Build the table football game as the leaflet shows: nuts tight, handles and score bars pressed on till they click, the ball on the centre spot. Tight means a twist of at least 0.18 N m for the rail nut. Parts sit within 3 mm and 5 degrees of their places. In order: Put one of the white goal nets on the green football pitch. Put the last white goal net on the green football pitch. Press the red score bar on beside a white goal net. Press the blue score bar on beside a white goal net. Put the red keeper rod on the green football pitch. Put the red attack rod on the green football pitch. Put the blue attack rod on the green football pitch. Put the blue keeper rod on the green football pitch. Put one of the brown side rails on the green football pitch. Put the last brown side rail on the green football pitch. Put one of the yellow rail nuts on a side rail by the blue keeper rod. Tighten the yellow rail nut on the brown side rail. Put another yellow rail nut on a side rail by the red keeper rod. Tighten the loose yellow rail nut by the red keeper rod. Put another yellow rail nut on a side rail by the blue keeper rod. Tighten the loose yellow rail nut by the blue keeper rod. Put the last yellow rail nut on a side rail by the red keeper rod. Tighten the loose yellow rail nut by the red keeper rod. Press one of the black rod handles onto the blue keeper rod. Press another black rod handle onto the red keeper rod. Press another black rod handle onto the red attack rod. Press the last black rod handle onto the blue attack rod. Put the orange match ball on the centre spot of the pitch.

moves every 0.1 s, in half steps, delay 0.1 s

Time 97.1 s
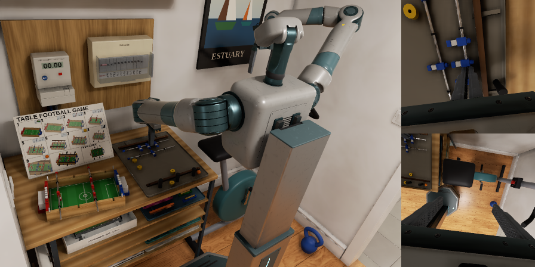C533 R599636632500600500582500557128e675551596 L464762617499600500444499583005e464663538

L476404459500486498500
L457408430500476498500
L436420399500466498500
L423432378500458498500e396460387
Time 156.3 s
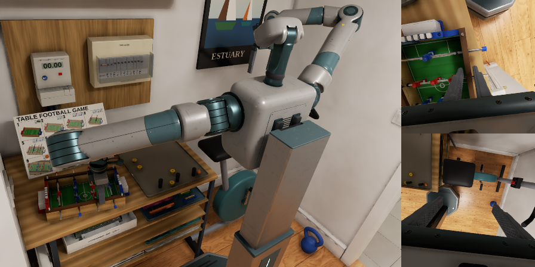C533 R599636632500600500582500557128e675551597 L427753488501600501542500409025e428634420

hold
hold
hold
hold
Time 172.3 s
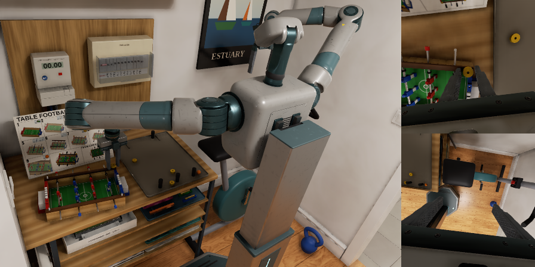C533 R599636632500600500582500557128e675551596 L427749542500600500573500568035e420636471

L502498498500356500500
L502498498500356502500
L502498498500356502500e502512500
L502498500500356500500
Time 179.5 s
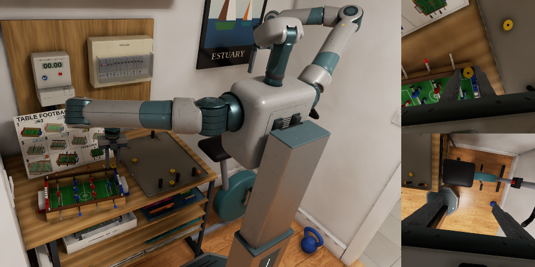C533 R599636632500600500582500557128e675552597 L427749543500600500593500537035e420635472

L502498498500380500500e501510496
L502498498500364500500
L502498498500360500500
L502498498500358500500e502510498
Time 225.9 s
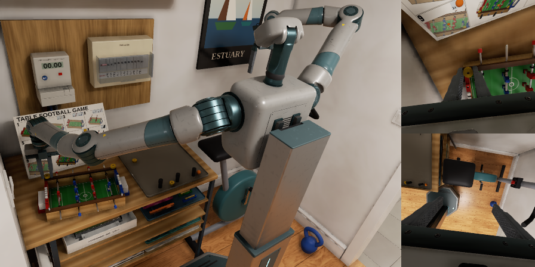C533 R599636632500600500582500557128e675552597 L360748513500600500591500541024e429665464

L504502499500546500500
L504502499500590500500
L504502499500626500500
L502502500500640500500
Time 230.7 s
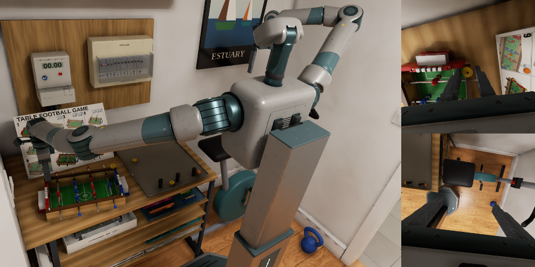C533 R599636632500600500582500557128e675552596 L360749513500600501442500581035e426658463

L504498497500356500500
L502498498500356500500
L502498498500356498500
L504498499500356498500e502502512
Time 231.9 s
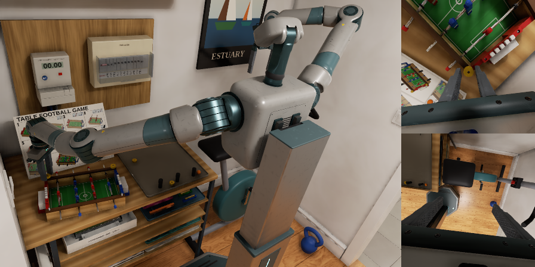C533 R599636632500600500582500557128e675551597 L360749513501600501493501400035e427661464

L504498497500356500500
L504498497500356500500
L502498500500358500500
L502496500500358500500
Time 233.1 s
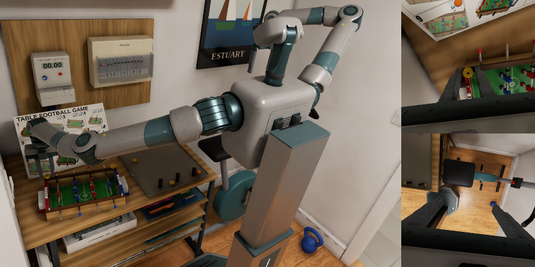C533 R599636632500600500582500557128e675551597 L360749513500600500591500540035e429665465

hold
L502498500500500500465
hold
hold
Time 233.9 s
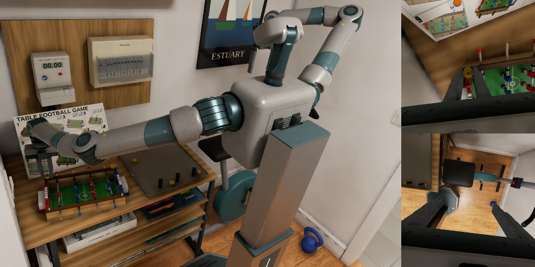C533 R599636632500600500582500557128e675551597 L360749513500600500594500535024e429665465

L502496500500632500500
L502496500500640502500
L502496500502642502500e494488501
L502496500502644502500
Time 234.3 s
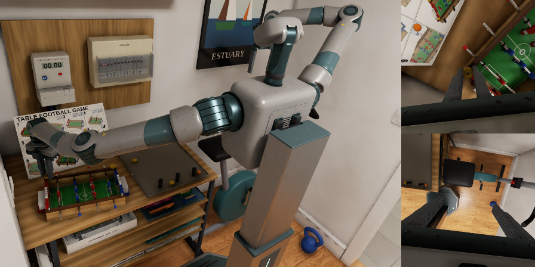C533 R599636632500600500582500557128e675551597 L360749513500600500593500464024e428664464

L502496500500644502500
L500496500500644502500
L500496500500644502500
L500496500500644502500
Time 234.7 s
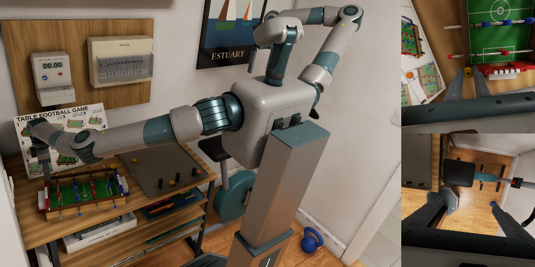C533 R599636632500600500582500557128e675551597 L361749513501600500538500407024e428662464

L500496500502644502500
L500496500502644502500
L500496502502644502500e494490503
L500496502502644502500
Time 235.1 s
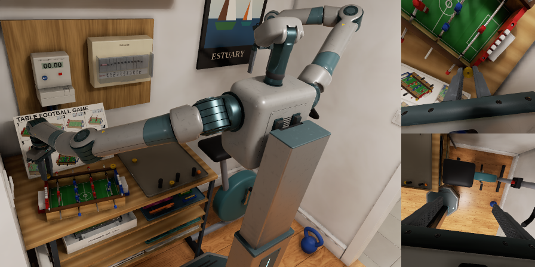C533 R599636632500600500582500557128e675551597 L361749513501600500468500405024e427661463

L500496502500644502500
L500496502500644502500
L500496502502644502500
L501496504502644502500
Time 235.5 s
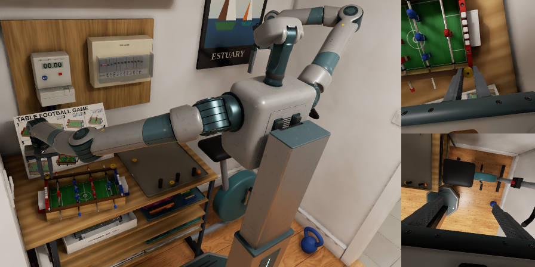C533 R599636632500600500582500557128e675551597 L360749512500600500409500458024e427660463

L501496504502644502500
L503496504500644502500e495490509
L503496504500644502500
L503496504502644502500
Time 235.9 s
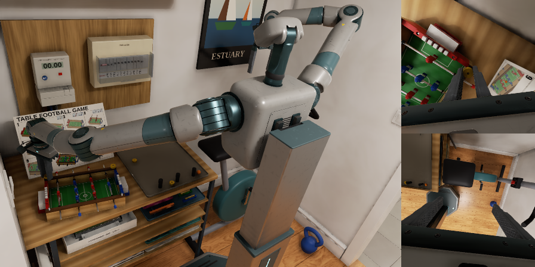C533 R599636632500600500582500557128e675551597 L360749512500600500412500547024e426659463

L502496502502644500500
L504496501502644500500
L504496501502644502500
L504496501502620502500
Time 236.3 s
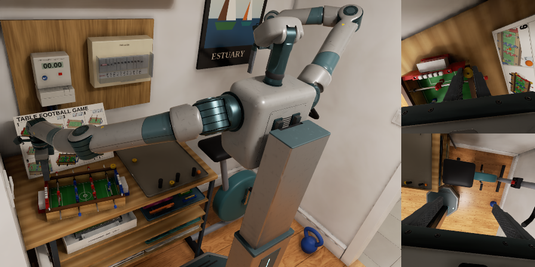C533 R599636632500600500582500557128e675551597 L360749513500600500473500596024e426658464

L504496501502576500500
L504496501502536500500
hold
hold
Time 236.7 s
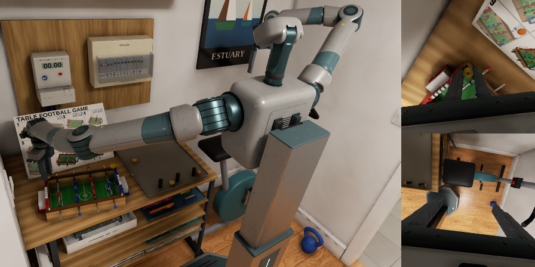C533 R599636632500600500582500557128e675551597 L360749513500600500515500599024e426658463

hold
hold
hold
L504496499500500500514
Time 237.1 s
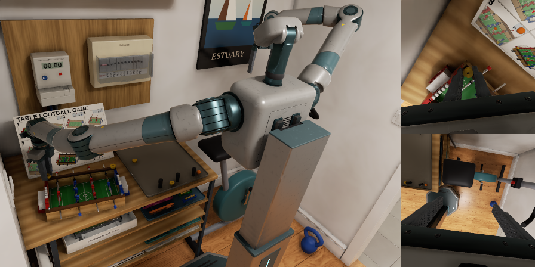C533 R599636632500600500582500557128e675551597 L360749513500600500517500599024e426658463

L504496499500500500511
L504496499500496500500
L504496497502462500500
L502498498502418500500e499498504
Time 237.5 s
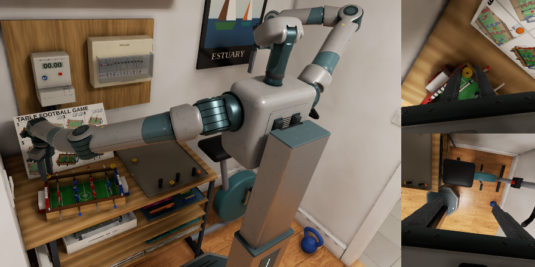C533 R599636632500600500582500557128e675551597 L360749513500600500516500599035e426658464

L502498498500382500500
L502496498500364500500
L504496497500358498500
L504498497500358498500
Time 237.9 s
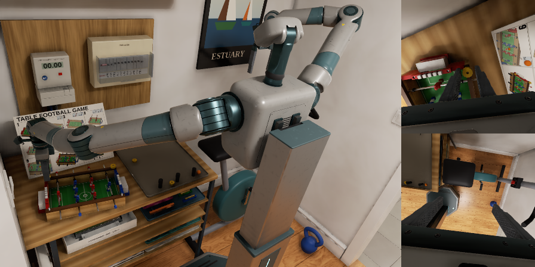C533 R599636632500600500582500557128e675551597 L360749513500600501454500589035e426658463

L504498499500356498500
L502498500500356500500
L502496500500356500500
L504496499500356500500e499502506
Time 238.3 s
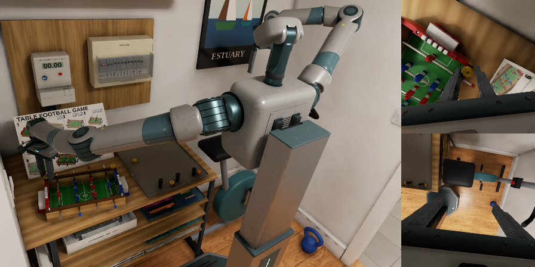C533 R599636632500600500582500557128e675551597 L360749513500600501407500537035e426659463

L504496499500356498500
L502498498500356498500
L502498498500356498500
L504498497500356500500
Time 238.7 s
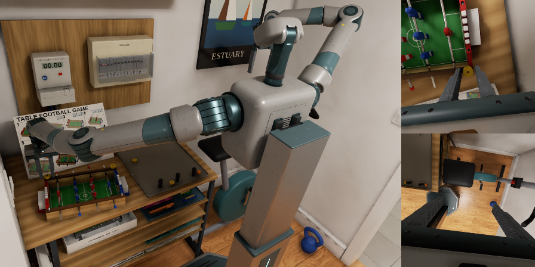C533 R599636632500600500582500557128e675551597 L360749513500600501414501449035e426660463

L504498499500356500500
L504496499500358500500
L502496500500358498500
L504498499500356498500e502504514
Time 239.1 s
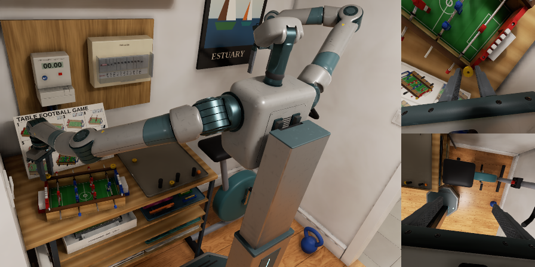C533 R599636632500600500582500557128e675551597 L360749513500600501469501405035e427661463

L502498500500356498500
L502496500500356500500
L502496498500356500500
L504498497500356500500
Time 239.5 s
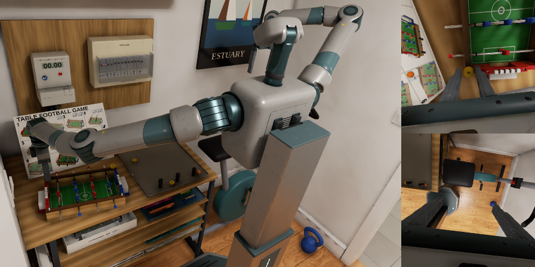C533 R599636632500600500582500557128e675551597 L360749513500600501556500417035e428662464

L502498498500356500500
L504498499500356500500e502506510
L504498499500356500500
L504498499500360500500
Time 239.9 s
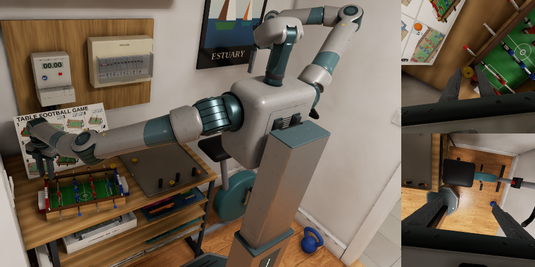C533 R599636632500600500582500557128e675551597 L360749513500600500599500484035e428664464

L502498498500394500500
L502498498500438500500
hold
L502498500500492500500
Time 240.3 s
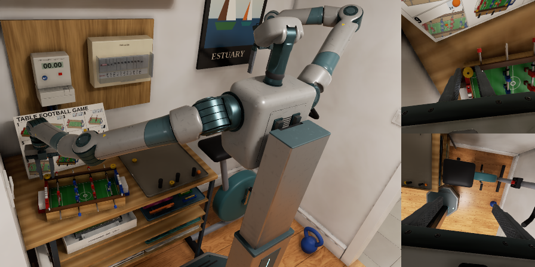C533 R599636632500600500582500557128e675551597 L360749513500600500592500539035e429665464

hold
L502498500500500500465
hold
hold
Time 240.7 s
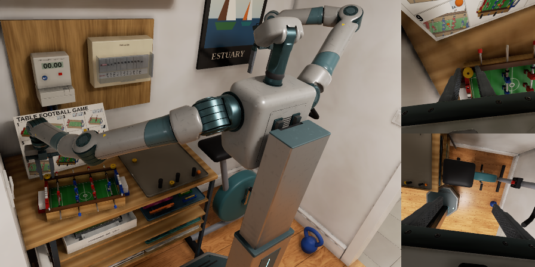C533 R599636632500600500582500557128e675551597 L360750513500600500591499541035e429665465

hold
hold
hold
hold
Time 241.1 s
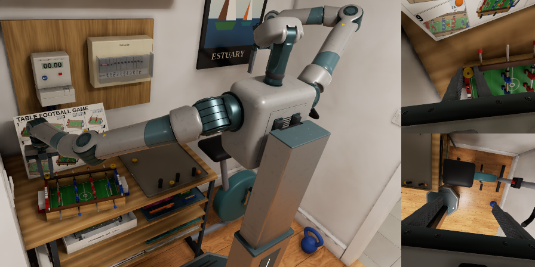C533 R599636632500600500582500557128e675551597 L360750513500600500591499541025e429665465

hold
L504496497500502500500
L504496497500536500500
L504496497500580502500
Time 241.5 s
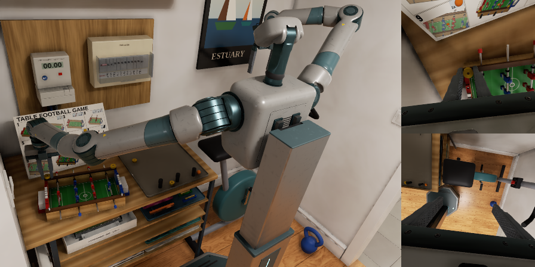C533 R599636632500600500582500557128e675551597 L360750513500600500592499540025e429665465

L504496497500618502500
L502496498500634502500
L502496498500640502500e491488505
L502496498500642502500
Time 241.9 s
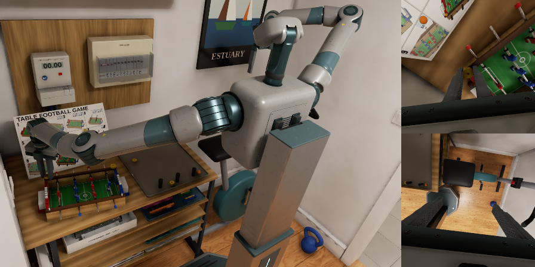C533 R599636632500600500582500557128e675551597 L360750513500600500598500478025e429664464

L502496498500644502500
L500496498500644502500
L500496498500644502500
L500496500500644502500
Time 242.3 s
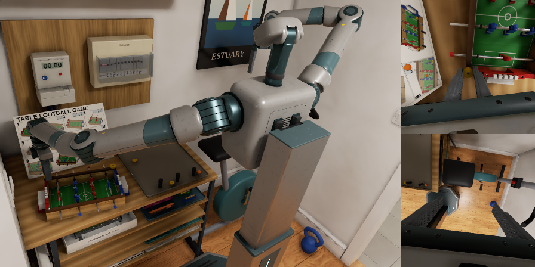C533 R599636632500600500582500557128e675552596 L361750513501600500551500414025e428663464

L500496500502644502500
L500496500502644502500e494488503
L500496500502644502500
L500496500502644502500
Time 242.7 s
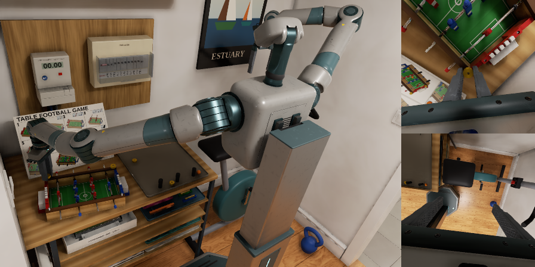C533 R599636632500600500582500557128e675552597 L361750513501600500472500404025e427662464

L500496500502644502500
L500496502502644502500
L500496502502644502500
L500496502502644502500
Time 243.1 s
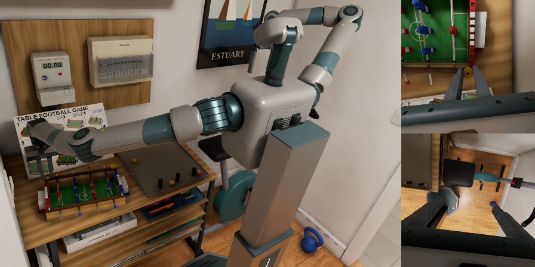C533 R599636632500600500582500557128e675551597 L361750512500600500411500454025e427660463

L500496502502644502500
L503494504500644502500
L503494504500644502500e495490509
L503494504500644502500
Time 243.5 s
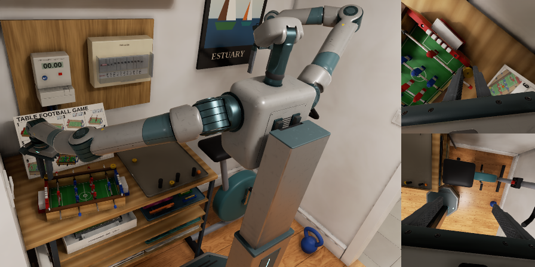C533 R599636632500600500582500557128e675551597 L360750512501600500406500533025e426660463

L502494502502644502500
L502494502502644502500
L504494501502644502500
L504494501502642502500
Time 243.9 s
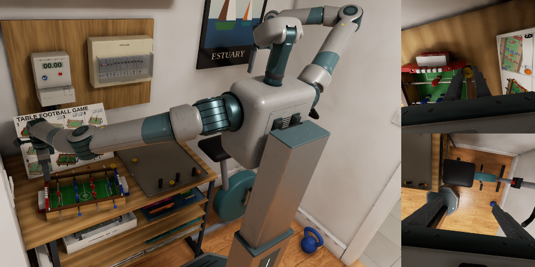C533 R599636632500600500582500557128e675551597 L360750513500600500451500587025e426658464

L504494501502608500500
L504494501502564500500
hold
hold
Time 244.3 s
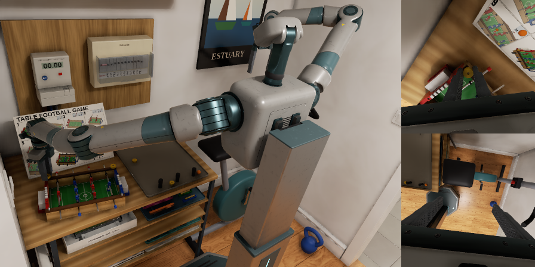C533 R599636632500600500582500557128e675551597 L360750513500600500515500599025e426658464

hold
hold
hold
hold
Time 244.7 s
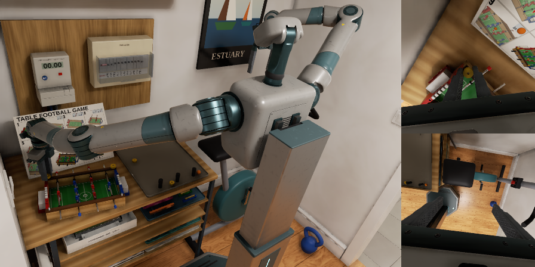C533 R599636632500600500582500557128e675551597 L360750513500600500517500599025e426658464

L504494499500500500514
L504494499500500500510
hold
hold
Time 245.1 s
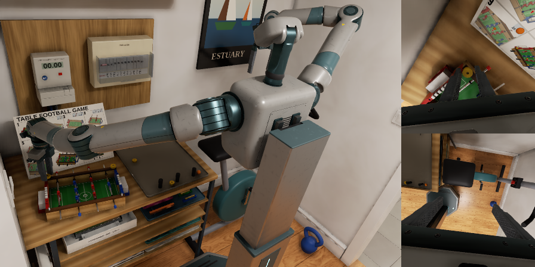C533 R599636632500600500582500557128e675551597 L360749513500600500517500599035e426658464

L504498497500490500500
L504498497500450500500
L504498497500408500500e499500504
L502498498500376500500
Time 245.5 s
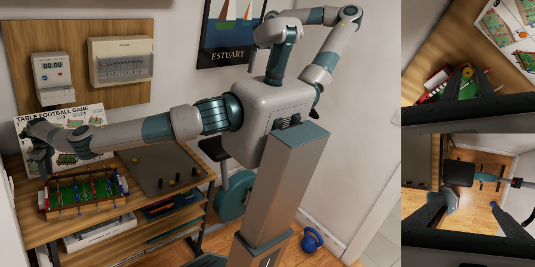C533 R599636632500600500582500557128e675551597 L360749513500600500509500600035e426658464

L502496500500362500500
L502496500500358500500
L504498499500356500500
L502498500500356500500
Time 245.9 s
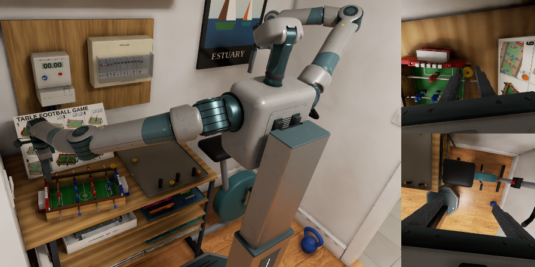C533 R599636632500600500582500557128e675552596 L360749513500600500433500574035e426658463

L502498498500356500500e501502508
L502496498500356500500
L504496497500356500500
L504496499500356500500
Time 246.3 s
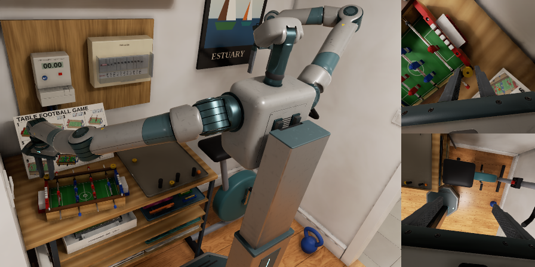C533 R599636632500600500582500557128e675552596 L360749513500600500400500501035e426659463

L504498499500356498500
L504498499500356498500
L504498499500356498500
L502498500500356500500e503502508
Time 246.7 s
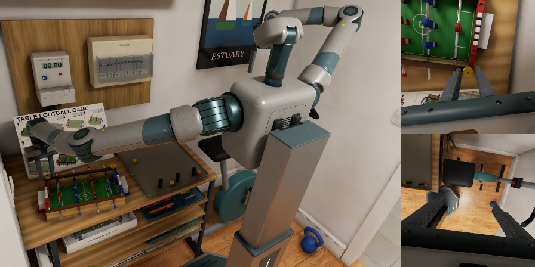C533 R599636632500600500582500557128e675552596 L360749513501600500431501428035e427660463

L502498500500356500500
L502496498500356500500
L502496500500356500500
L504498497500356500500
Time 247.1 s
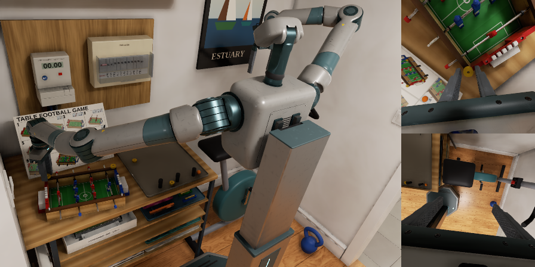C533 R599636632500600500582500557128e675551597 L360749513500600500495500400035e427661464

L504498497500356500500
L504498497500356500500
L502496500500356500500
L502496500500356500500e502504510
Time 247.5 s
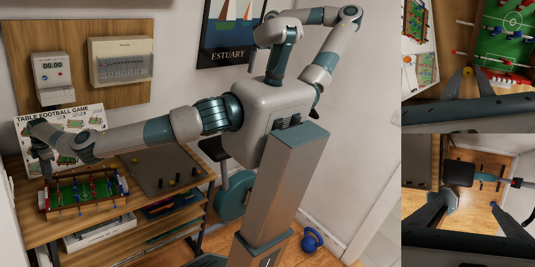C533 R599636632500600500582500557128e675551597 L360749513500600500569500428035e428663464

L504498499500356500500
L504498499500358500500
L504498497500368500500
L502498498500406500500
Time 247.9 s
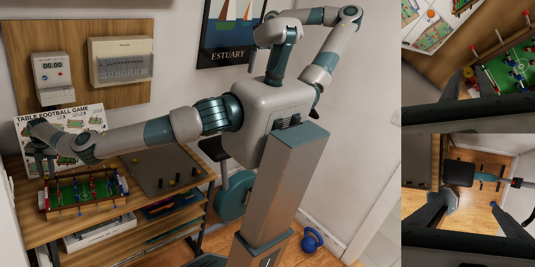C533 R599636632500600500582500557128e675552596 L360749513500600500599500511035e428664464

L502498498
L502498500
hold
hold
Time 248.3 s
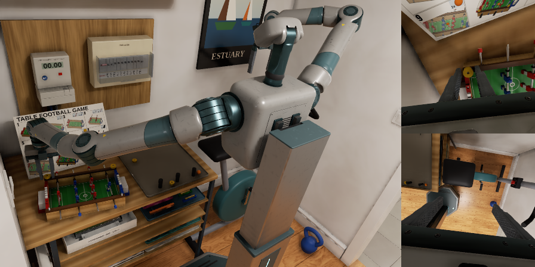C533 R599636632500600500582500557128e675552596 L360750513500600500591500541035e429665465

L502498500500500500465
hold
hold
hold
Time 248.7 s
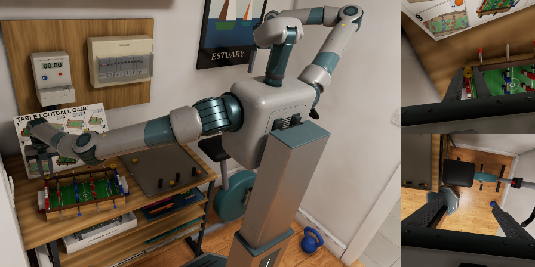C533 R599636632500600500582500557128e675552596 L360750513500600500591500541025e429665465

L502496498502510500500
L502496498502550500500
L502496498500592500500
L502496498500624502500
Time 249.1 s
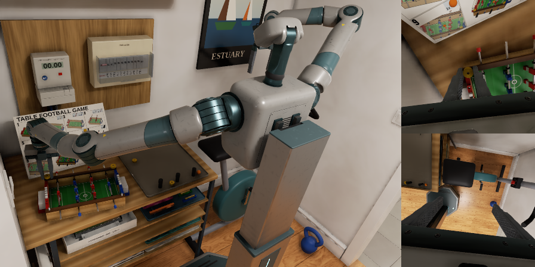C533 R599636632500600500582500557128e675552597 L360750513500600500596500527025e429665465

L502496500500638502500e494486503
L502496500500642502500
L502496500500644502500
L502496500500644502500
